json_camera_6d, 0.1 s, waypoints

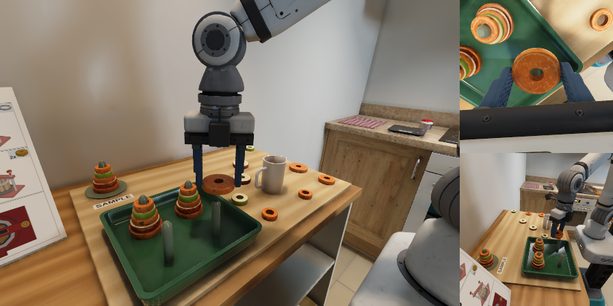R -20 48 399, -3 94 35, 100 2 5, 59. Base. Camera 306, 4 -94 -34
{"arm": {"position": [-0.020, 0.048, 0.399], "rotation": [-0.039, -0.349, 0.936, 0.999, 0.017, 0.048], "gripper": 0.059}, "base": [0.000, 0.000, 0.000]}

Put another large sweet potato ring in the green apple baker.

{"arm": {"position": [-0.024, 0.056, 0.377], "rotation": [-0.038, -0.344, 0.938, 0.999, 0.018, 0.046], "gripper": 0.057}, "base": [-0.001, 0.000, 0.001]}
